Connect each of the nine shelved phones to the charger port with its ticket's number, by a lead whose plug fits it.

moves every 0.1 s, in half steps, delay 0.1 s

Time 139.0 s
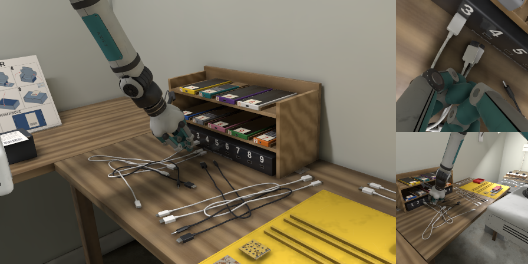C520 R483605513542586528536512408004t500494643i479507590m504511647r512501616l510491615e421465453

hold
Rt500490501m509507500
Rt500482503
Rt500482502m508507500
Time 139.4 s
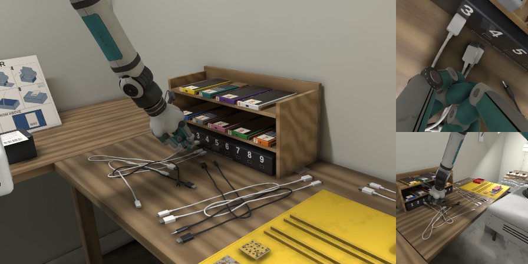C520 R483605513542586528536512408010t500489645i479507590m508513646r512501616l510491615e421465453

Rt500482501m507508499
Rt500482499m507510500
Rt500481499m507510501
Rm505507501
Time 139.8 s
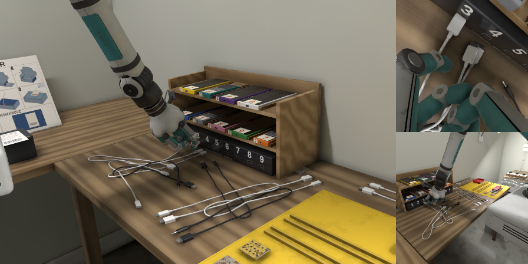C520 R483605513542586528536512408035t500465646i479507590m517523646r512501616l510491615e421465453

hold
Rt500497500
Rt500498500
Rt500498500
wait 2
Rm494492501
hold
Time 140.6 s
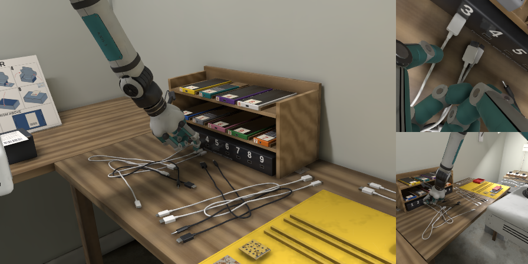C520 R483605513542586528536512408047t500453646i479507590m520528647r512501616l510491615e421465453

Rm494492501
Rm494492501
Rm494491500
Rm493490498
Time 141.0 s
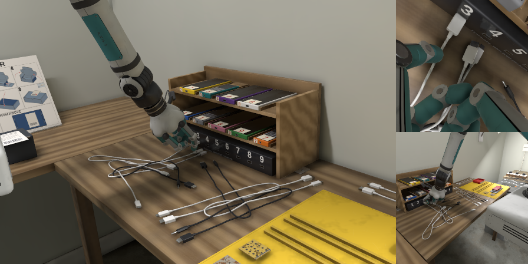C520 R483605513542586528536512408040t500453646i479507590m514520648r512501616l510491615e421465453

hold
hold
hold
Rm497496500
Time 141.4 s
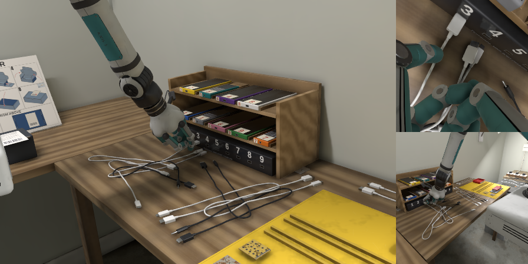C520 R483605513542586528536512408032t500453646i479507590m507510647r512501616l510491615e421465453

hold
hold
hold
hold
hold
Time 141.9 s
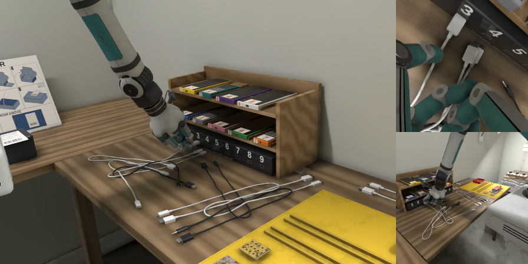C520 R483605513542586528536512408029t500453646i479507590m505507647r512501616l510491615e421465453

hold
hold
hold
Rm497495496
hold
Rm497496496
hold
hold
hold
hold
hold
hold
Rm494493493
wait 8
Rm492490488
Rm489485484
Rm489486484
Rm489486484l506514485
Rm489487483
Rr498486484
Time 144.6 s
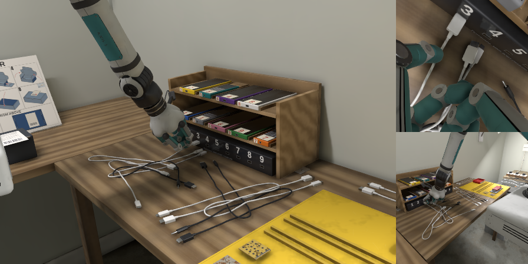C520 R483605513542586528536512408025t500453646i479507589m500498636r512500615l510490614e421465453

Rm489487483l506514486
Rm489487483
hold
Rm488488483l506514486
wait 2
Rt500505500m509516512
Rt500520502m506512506
Rt500520502m506512505
Rt500521500m507511503
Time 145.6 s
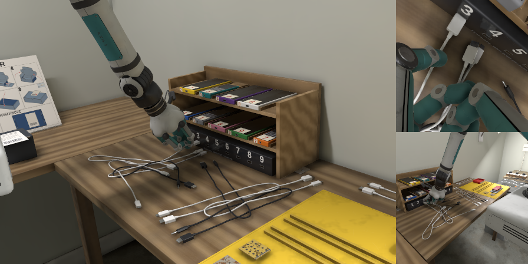C520 R483605513542586528536512408021t500464647i479507589m505506641r512500615l510490614e421465453

Rm509512504
Rm509513504
Rm509513503
Rm508512503
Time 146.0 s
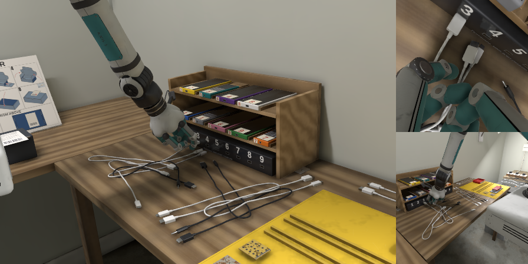C520 R483605513542586528536512408023t500480646i479507589m516521645r512500615l510490614e421465453

Rt500501499m506508502
hold
hold
Rt500508500
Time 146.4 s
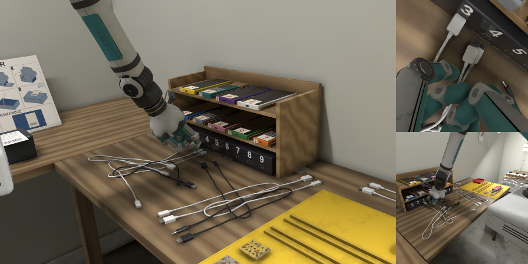C520 R483605513542586528536512408028t500481646i479507589m521529647r512500615l510490614e421465453

hold
hold
Rt500502500
hold
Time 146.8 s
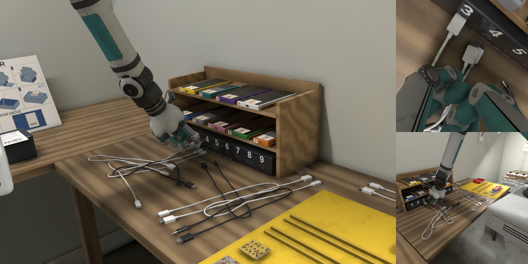C520 R483605513542586528536512408024t500489646i479507589m521529647r512500615l510490614e421465453

hold
Rt500501500
hold
hold
Rt500504500
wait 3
Rl506514486
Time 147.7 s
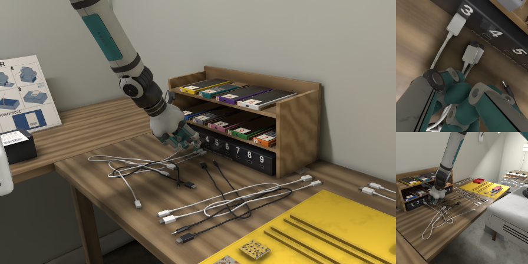C520 R483605513542586528536512408021t500493645i479507589m521529647r512501615l510490614e421465453

hold
Rt500502499
hold
hold
Rt500506496
hold
Rt500506497
hold
hold
Rt500504498
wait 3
Rt500485502m494491501
hold
Rt500489500m493490500
Rt500499498m494492499
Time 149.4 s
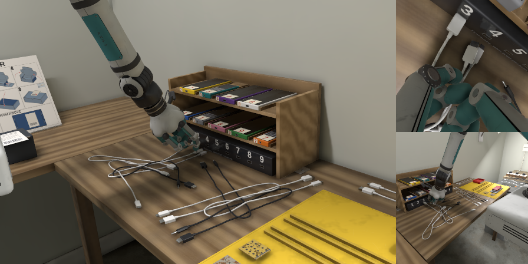C520 R483605513542586528536512408023t500481647i479507589m517523648r512501615l510490614e421465453

Rm496495499
hold
hold
Rt500499501
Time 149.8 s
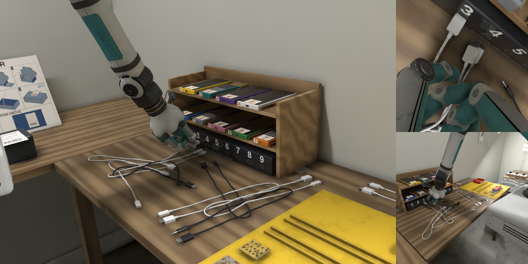C520 R483605513542586528536512408017t500483644i479507590m512516647r512501616l510490614e421465453

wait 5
Rt500502499r498490490l504510490
hold
hold
Rt500500499r499496496l502504496
hold
hold
Rt500501499r499496496l502504496
hold
Rt500501499
Rt500498502r498486484l506514486
hold
hold
Rt500499501l506514486
hold
hold
Rt500512500
hold
hold
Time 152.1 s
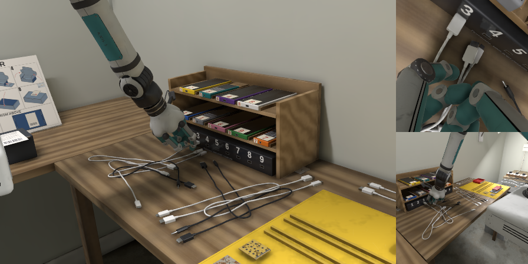C520 R483605513542586528536512408017t500483646i479507590m512516647r512501616l510490614e421465453

Rt500503500
hold
Rt500502499
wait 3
Rt500504497r498491492l504508492
hold
hold
Rm496495499
Rm496494499
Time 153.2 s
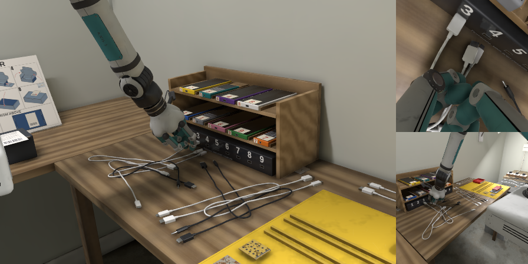C520 R483605513542586528536512408010t500494645i479507590m512516647r512501616l510490614e421465453

Rm495494498
Rt500502499m495493497
Rm495493496
Rm495493496
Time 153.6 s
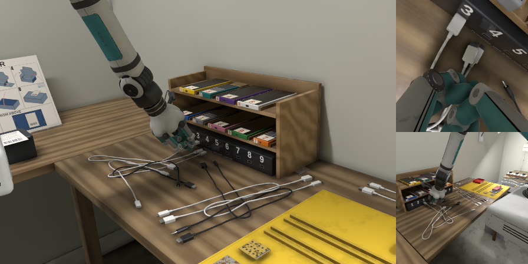C520 R483605513542586528536512408003t500493645i479507590m506509645r512501616l510490614e421465453

Rm495493496
Rm495493496
Rm495493496
Rm495493495
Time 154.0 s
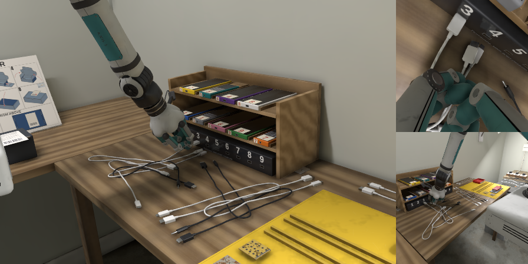C520 R483605513542586528536512408000t500493645i479507590m503504643r512501616l510490614e421465453

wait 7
Rt500501500r498486484l506514486
hold
hold
hold
hold
Rm506509501
Rm506509502
Rm507510502
Rm509512504
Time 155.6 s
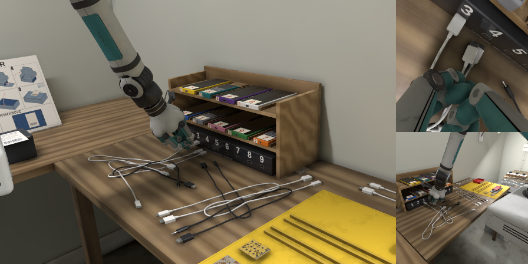C520 R483605513542586528536512408005t500492646i479507590m507510643r511501616l510491614e421465453

hold
hold
Rm502502501
hold
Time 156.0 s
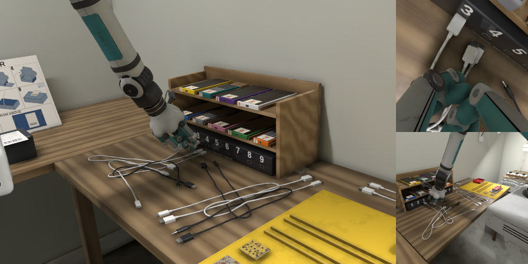C520 R483605513542586528536512408013t500492646i479507590m514520646r511501616l510491614e421465453

hold
R504504500501496498500t500504498r498491492l504508492
R509510505503492499500
R514516508503492499500t500503498
R513518510504490497500
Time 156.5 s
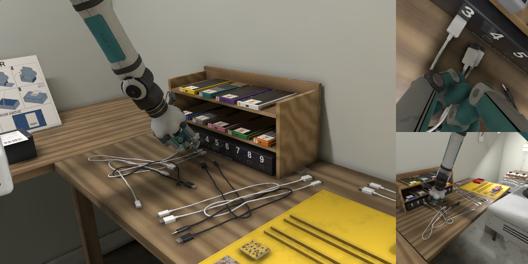C520 R484607514542586530540513409013t500493646i479507590m514520647r511501616l510490614e423467454

R510518508
R505516503
R502510501
R503506499
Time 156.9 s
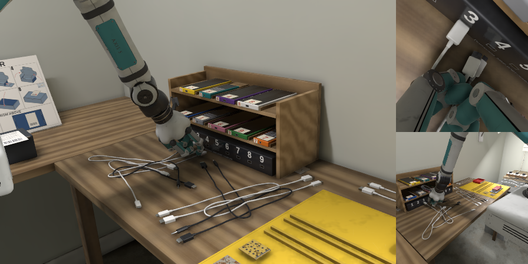C520 R486611516541585533543514411013t500493645i479507590m515520647r511501616l510490614e425470456

R504504497
Rt500504497
R502500497t500505496
hold
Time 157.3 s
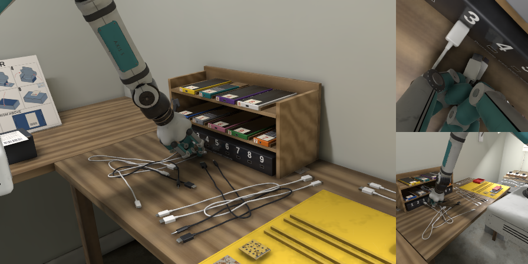C520 R487611516541585533543514411012t500493645i479507590m515520647r511501616l510490614e426471456

Rt500506495
Rt500508495
Rt500507496
Rt500504497
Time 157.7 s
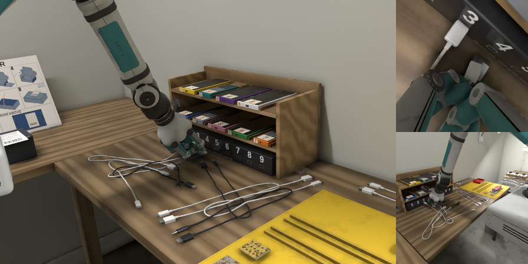C520 R487612516541585533543514411010t500496642i479507590m515520647r511501616l510491614e426471456

Rt500502498r498491492
hold
hold
Rm497497500
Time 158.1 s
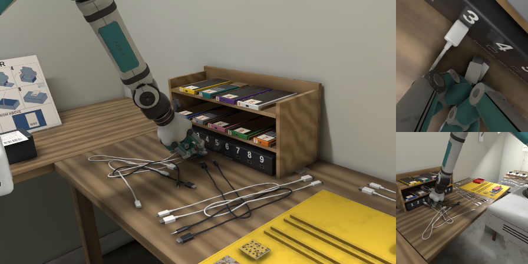C520 R487612516541585533543514411010t500497641i479507590m515520647r511502616l510491614e426471456

Rm497496500
Rm497495500
Rm496494499
Rt500503497
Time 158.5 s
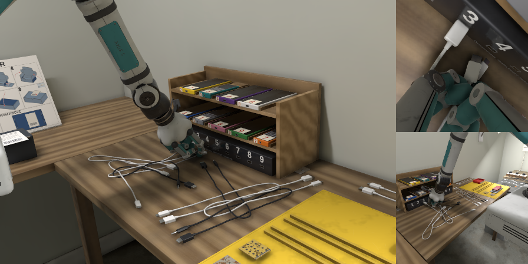C520 R487612516541585533543514411008t500497641i479507590m512517647r511502616l510491614e426471456

Rm496495499
Rm495494498
Rt500503498m495494498
Rt500505496
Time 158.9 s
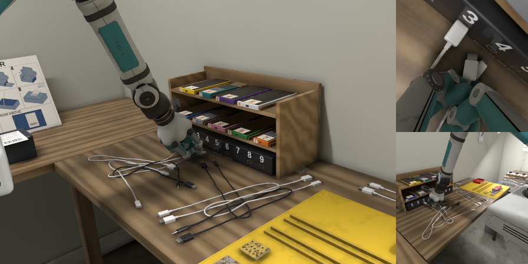C520 R487612516541585533543514411004t500497640i479507590m509512647r511502616l510491614e426471456

Rt500507495
Rt500508494m496496497
Rt500510493
Rt500511492
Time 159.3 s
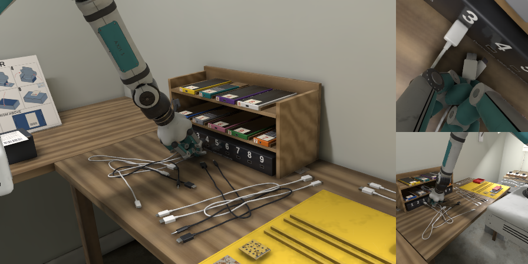C520 R487612516541585533543514411003t500497640i479507590m508511647r511502616l510491614e426471456

Rt500513491l503508492
Rt500514491
hold
R499500497
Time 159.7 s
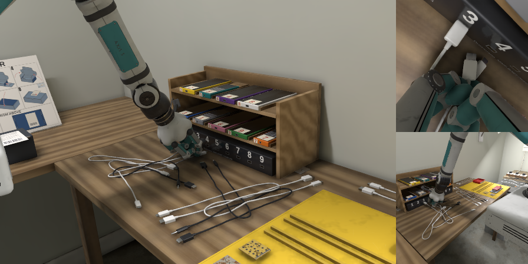C520 R487612516541585533543514411002t500499640i479507590m508511647r511502616l510491614e426471456

hold
hold
hold
R499494497
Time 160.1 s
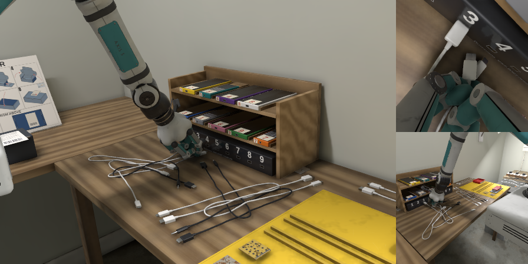C520 R487612516541585533543514411002t500499640i479507589m508512647r511503616l510492614e426471456

R499488497
R501484498t500499499r498491492l503508492
R499486497t500496501
R499490497t500494502
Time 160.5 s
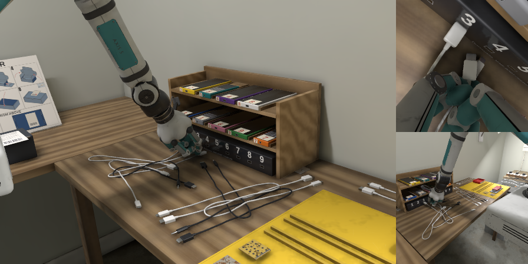C520 R487610516541585533543514411002t500499640i479507589m508512647r511503616l510492614e425470456

Rt500497500
Rt500501498
Rt500507495m497496498
hold
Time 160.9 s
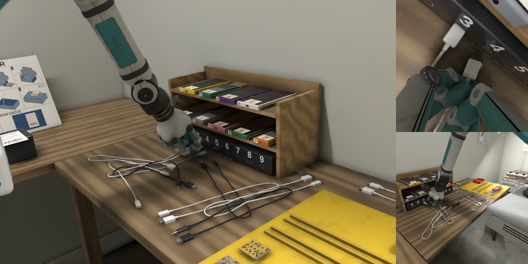C520 R487609516541585533543514411003t500494641i479507589m507510646r511503616l509492614e425469455

hold
hold
R502498497506504501500
R503498495510508503500
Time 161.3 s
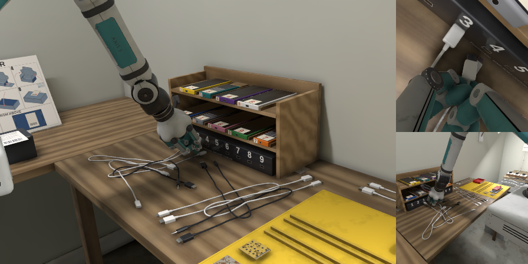C520 R487609516541585533543514411002t500496639i479507589m506511646r511503616l509492614e425469455

R504496493515512506500
R506496494519516506500
R506496494519520506500
R503498495519520506500
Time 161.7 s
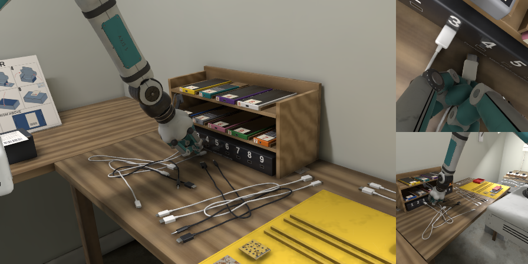C520 R488609515542582539532526409002t500497639i479507589m506511646r511503616l509492614e426469454

R503500495516514504500
R502504497511508501500
R501508498504504500500t500505498
R499510497t500508495
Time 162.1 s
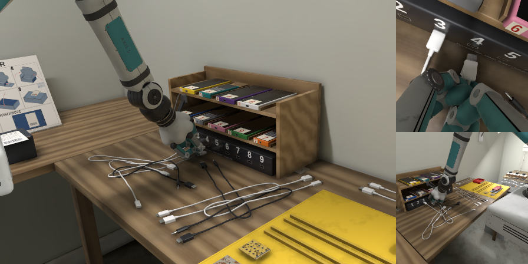C520 R489609515543579543523536410001t500497639i479507589m506511646r511503616l509492614e427470453

R499508497t500509493
R499504497t500509493
R499502497t500510493
Rt500510493
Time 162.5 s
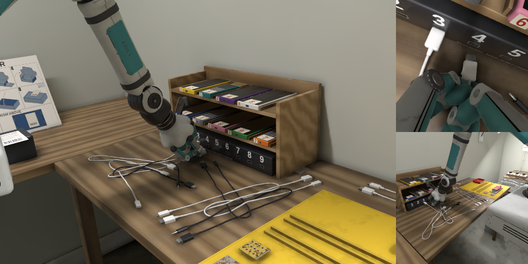C520 R489611515543579543523536410001t500499639i479507589m506511646r511503616l509492614e428471454

hold
hold
Rt500493500m503504500
Rt500491502
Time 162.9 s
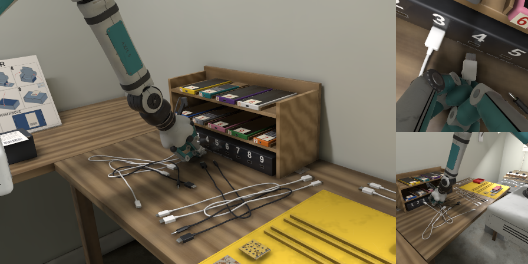C520 R489611515544579543523536410000t500499639i479508589m506511646r511503616l510492614e428471454

Rt500491502m504504500
Rt500491502m504504500
Rt500491502m503504500
Rt500491502m502505500
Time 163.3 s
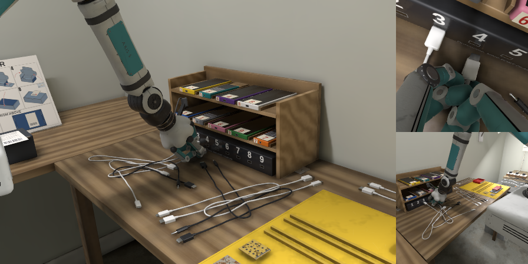C520 R489611515543579543523536410009t500489640i479507589m509513645r511503616l509492614e428471454

Rt500491502m502505500
Rt500491501m503506500
Rt500491501m503506500
Rt500491501m504506501
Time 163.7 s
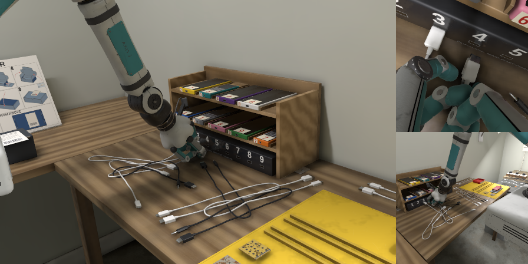C520 R489611515543579543523536410021t500478643i479507589m512518645r511503616l509492614e428471454

Rt500491500m505507502
Rt500491500m507509503
Rt500499497m507510504r498485486l506513486
R497492496t500503496m505509504
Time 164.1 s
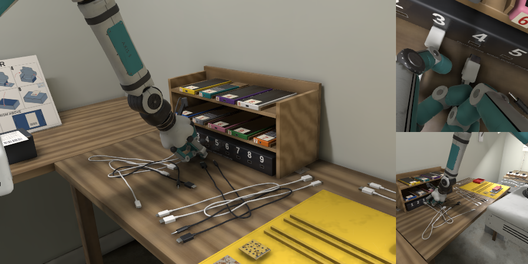C520 R489611515543579543523536410033t500466643i479507589m517524646r511503616l509492614e428471454

R496484495t500505496m501506504
R495480493496496500500t500503497m496499501
R491480491489492499500t500502498m495493498
R488482489483488497500m496492497
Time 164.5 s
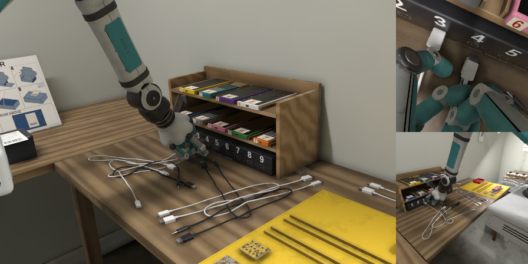C520 R488608514543580541525534409035t500470638i479507589m519530650r511503616l509492614e426468453

R488486489480484496500t500501499
R490490490482486495500
R493494492486490497500
R496496495
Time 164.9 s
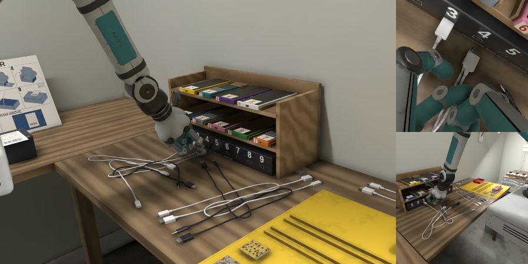C520 R486606512542584535535520408030t500471637i479507589m517524647r511503616l509492614e423466452

R497498496498498499500
hold
R499498497t500500501
hold
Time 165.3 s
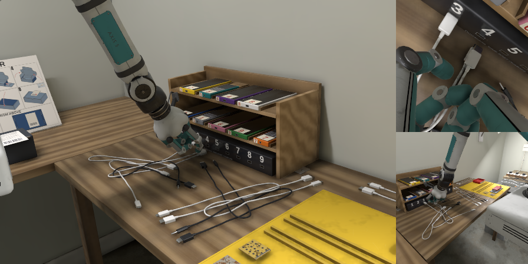C520 R486606511542585533536518409030t500471637i479507589m517524647r511503616l509492614e423465452

Rt500499501
Rt500511500m495493500
Rt500517500
Rt500514500
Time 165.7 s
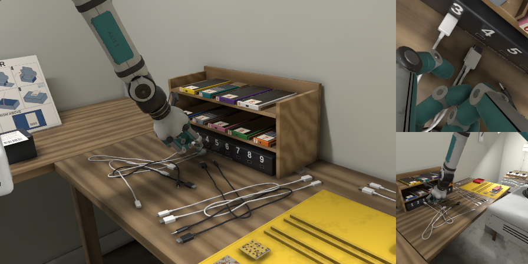C520 R486606512542585533536518409028t500473638i479507589m516523647r511503616l509492614e423465452

Rt500507501
Rt500501502
Rt500499503
hold
Rt500498502
